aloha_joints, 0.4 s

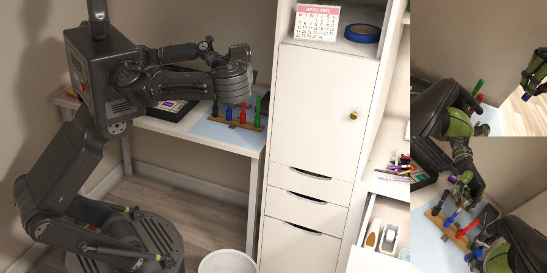R joints 117 58 -115 119 -89 46 -163, 449 -164 198, -1 0 -100, 71 70 0, 7, tips 16 36 123, 23 58 125, 6 58 125, -10 43 56, -22 42 51. L joints 49 27 -48 83 103 -55 17, 494 -30 149, -48 -75 -46, -84 54 1, 7, tips 15 -31 125, 15 -63 125, 6 -43 75, -10 -40 66, -22 -39 60. Torso joints 352. Base. Camera -402 -1419 1006, 41 73 -55, 87 -49 0
[0.849, 0.463, -0.842, 1.456, 1.795, -0.955, 0.293, 0.08, 0.015, -0.031, 0.125, 0.015, -0.063, 0.125, 0.006, -0.043, 0.075, -0.010, -0.040, 0.066, -0.022, -0.039, 0.060, 2.037, 1.012, -2.014, 2.069, -1.548, 0.797, -2.852, 0.07, 0.016, 0.036, 0.123, 0.023, 0.058, 0.125, 0.006, 0.058, 0.125, -0.010, 0.043, 0.056, -0.022, 0.042, 0.051, 0.352, 0.000, 0.000, 0.000]

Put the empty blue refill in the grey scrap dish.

[0.811, 0.448, -0.838, 1.422, 1.796, -0.943, 0.232, 0.08, 0.014, -0.031, 0.125, 0.015, -0.064, 0.125, 0.006, -0.043, 0.075, -0.010, -0.040, 0.067, -0.021, -0.039, 0.059, 2.036, 1.011, -2.014, 2.068, -1.548, 0.797, -2.853, 0.00, 0.017, 0.045, 0.121, 0.022, 0.052, 0.123, 0.006, 0.052, 0.123, -0.010, 0.043, 0.056, -0.021, 0.041, 0.051, 0.352, 0.000, 0.000, 0.000]
